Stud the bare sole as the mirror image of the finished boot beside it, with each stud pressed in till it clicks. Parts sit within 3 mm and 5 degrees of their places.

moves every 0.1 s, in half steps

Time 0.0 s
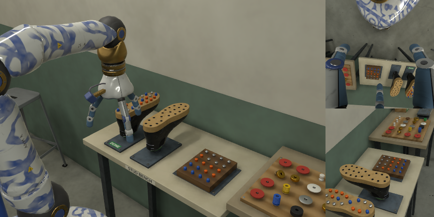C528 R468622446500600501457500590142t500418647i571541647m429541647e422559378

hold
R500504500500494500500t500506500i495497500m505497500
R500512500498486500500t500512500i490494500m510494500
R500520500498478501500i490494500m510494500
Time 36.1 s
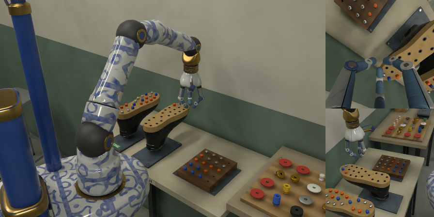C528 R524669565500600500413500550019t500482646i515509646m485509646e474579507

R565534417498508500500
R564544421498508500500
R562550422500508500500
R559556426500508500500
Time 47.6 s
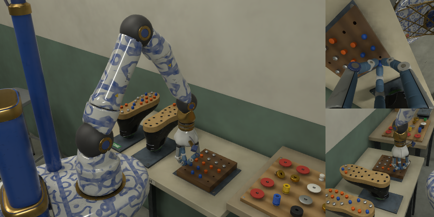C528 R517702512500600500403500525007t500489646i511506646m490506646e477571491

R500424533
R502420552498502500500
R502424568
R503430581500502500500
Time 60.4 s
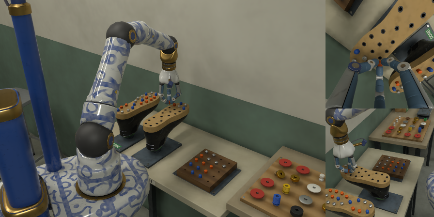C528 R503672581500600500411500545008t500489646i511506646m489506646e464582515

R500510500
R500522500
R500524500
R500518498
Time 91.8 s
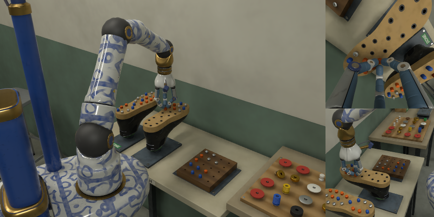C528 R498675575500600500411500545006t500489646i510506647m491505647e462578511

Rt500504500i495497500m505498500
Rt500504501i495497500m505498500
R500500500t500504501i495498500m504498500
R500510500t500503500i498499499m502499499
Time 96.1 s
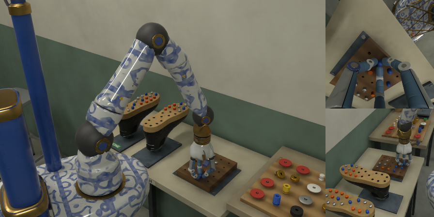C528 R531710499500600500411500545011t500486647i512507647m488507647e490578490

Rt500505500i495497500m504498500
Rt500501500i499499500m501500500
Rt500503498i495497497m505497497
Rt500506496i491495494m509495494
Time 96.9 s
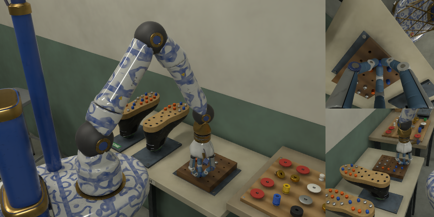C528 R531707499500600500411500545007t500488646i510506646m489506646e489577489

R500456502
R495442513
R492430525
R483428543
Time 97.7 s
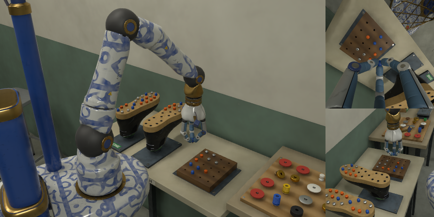C528 R523680520500600500411500545007t500488646i510506646m489506646e470566487

R467452585
R466456589500500500500
R466462591e481506528
R466470591e483512535
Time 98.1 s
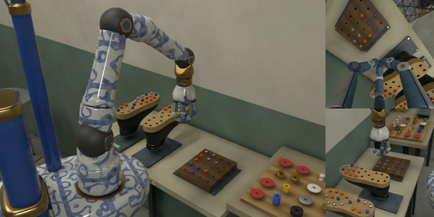C528 R515670539500600499411500545007t500488646i510506646m489506646e465567491

R464476592
R463486594
R463496594
R466506589
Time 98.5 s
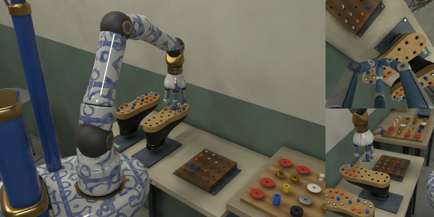C528 R507668560500600499411500545007t500488646i510506646m489506646e463571500

R471512577
R481518553
R487522530
R495514513
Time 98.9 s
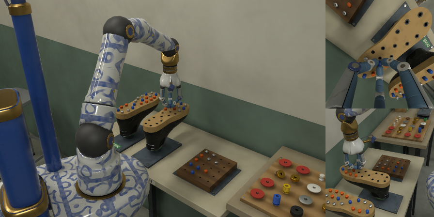C528 R503672571500600499411500545007t500488646i510506646m489506646e463576508

R499504504
hold
hold
hold
R500510498
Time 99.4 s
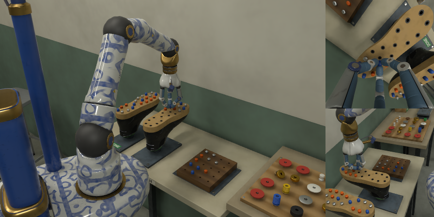C528 R503672571500600500411500545007t500488646i510506646m489506646e463577509

R500522500
R500522500
R500518500
hold
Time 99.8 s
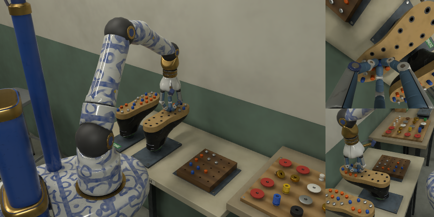C528 R503677571500600500411500545007t500488646i510506646m490506646e464578510

R500504500
hold
hold
Rt500506497i492496495m508496496
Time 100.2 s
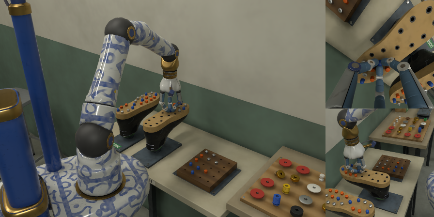C528 R503677571500600500411500545007t500488646i510506646m490506646e464578510

R500500500t500502499i497498499m503499499
Rt500499500i501500500m499500500
Rt500499500i501501500m499500500
Rt500498500i501501500m498501500
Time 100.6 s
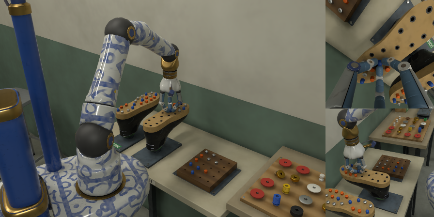C528 R503677571500600500411500545010t500487646i512506647m488506647e464578510

Rt500498500i502501500m498501500
Rt500497500i502501500m497501500
R500498500m498501500
R500488500i502501500
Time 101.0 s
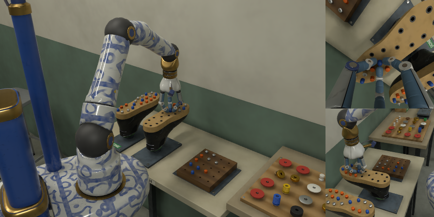C528 R503677571500600500411500545016t500484646i514507647m486508647e464578510

R500480500t500499500m499501500
R500484498i501501500
hold
hold
hold
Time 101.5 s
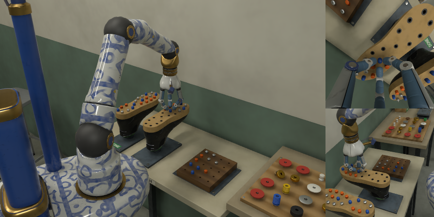C528 R503674571500600500411500545018t500483646i515508647m485508647e464577509

Rt500505500i495497500m504498500
hold
Rt500505500i495497500m505498500
Rt500505500i494497499m505497500
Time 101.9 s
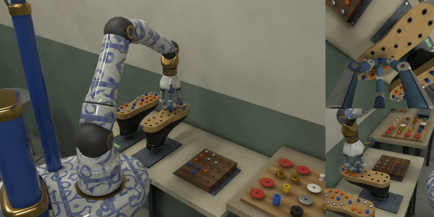C528 R503674571500600500411500545008t500488647i510506647m489506647e464577509

Rt500505500i495497500m505497500
Rt500505500i495497500m505497500
Rt500505500i496498500m505497500
Rt500505497i493496496m506496496
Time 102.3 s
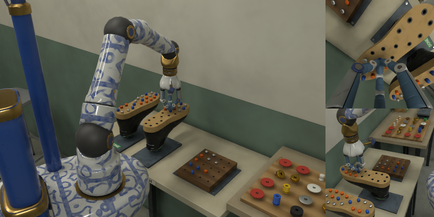C528 R503674571500600500411500545000t500492647i507504648m493504648e464577509

R500506500t500505497i493496496m506496496
R500518500t500505497m507496496
R500526500t500505498m506497497e497510514
R500532500t500507497i490495495m509495496
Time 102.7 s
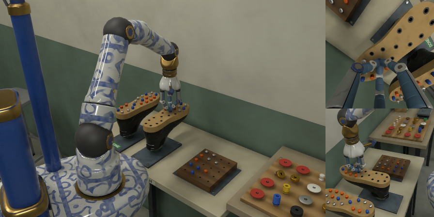C528 R503676571500600500411500545000t500492647i507503647m493503647e463578510

R502534500
R502534500
hold
hold
R504510501t500506497i492496496m507497496
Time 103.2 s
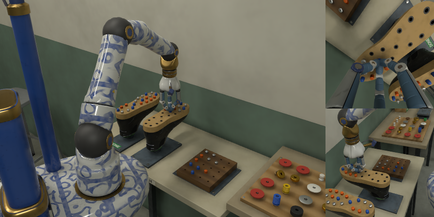C528 R503676571500600501411500545000t500492647i507503647m493503647e463578510

R505486497t500499499i499500499m501501499
R516468485t500492500i506504500m494504500
R531458466t500490500i509506500m491505500
R550468444i508505500
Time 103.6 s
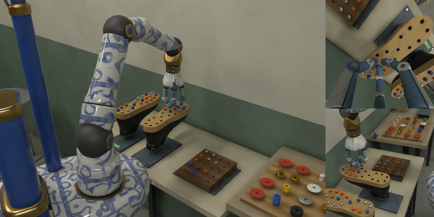C528 R508669566500600500411500545012t500485646i512507647m488507646e464575506

R562486429
R568502424
R568516424t500499500
R567530426e528500488
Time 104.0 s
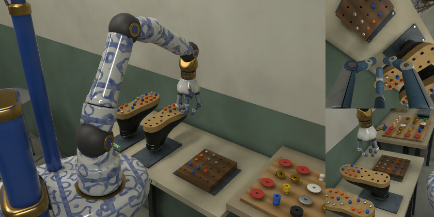C528 R523671549500600500411500545019t500482647i515509647m485509647e469572499

R564538429e528506494
R561544432
R560550432
R557556433
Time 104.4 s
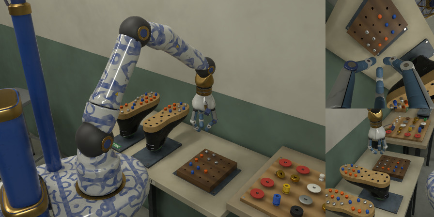C528 R536682533500600500411500545020t500482647i515509647m485509647e477575498

R554562437
R551568442
R545574449
R531572464e543536510
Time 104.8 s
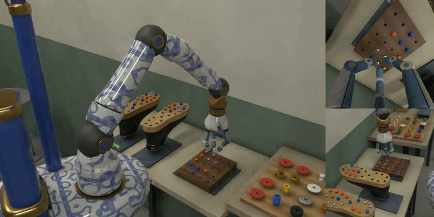C528 R546695522500600500411500545020t500482647i515509647m485509647e489581497

R517566479e534534514
R508556492e526528512
R503544497e518522510
R500528500
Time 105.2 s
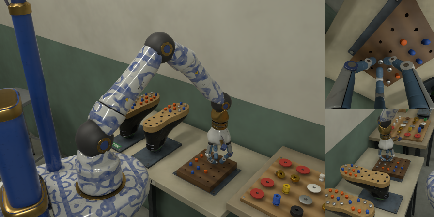C528 R549708520500600499411500545020t500482647i515509647m485509647e495588500

R498516501
R498508500
hold
R500502500
hold
Rt500503500i498499500m502499500
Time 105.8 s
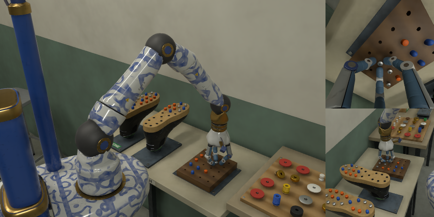C528 R549710520500600500411500545019t500482646i515509647m485509646e496589501

Rt500505500i496498500m504498500
hold
Rt500505500i496497500m504498500
Rt500505500i496497500m504498500
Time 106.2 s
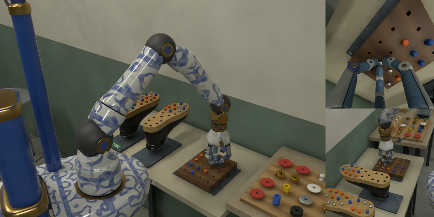C528 R549710520500600500411500545011t500487647i512507647m488507647e496589501

Rt500505500i496497500m504498500
Rt500502499i497498499m502499499
Rt500504497i493496496m507496496
Rt500508495i489494493m510494493
Ri489494493m511494493
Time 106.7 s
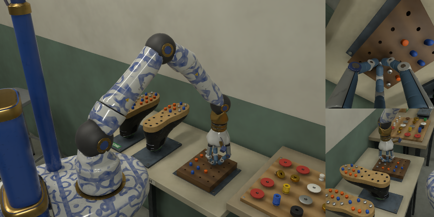C528 R548710520500600500411500545008t500488646i511506647m489506646e496589501

R500500500
R500492500
R500482500i490494494
R500468500
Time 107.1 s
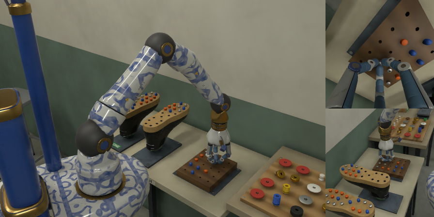C528 R549709520500600500411500545007t500489646i510506646m490506646e495588500

R500454502
R494442507
R486432517
R472428532
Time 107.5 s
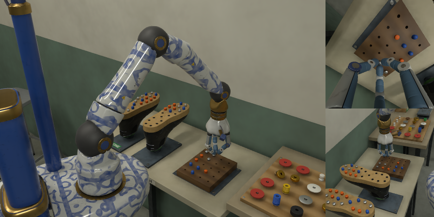C528 R547696522500600500411500545007t500489646i510506646m490506646e489581498

R460428546
R452434556e447474506
R448440562
R445446565
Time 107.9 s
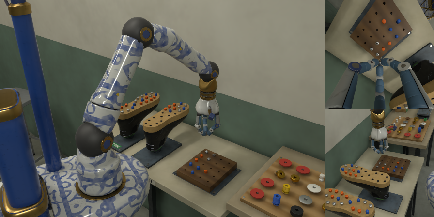C528 R537681533501600500411501545007t500489646i510506646m490506646e478575498

R443448565
R443454567
R440460568
R438468571
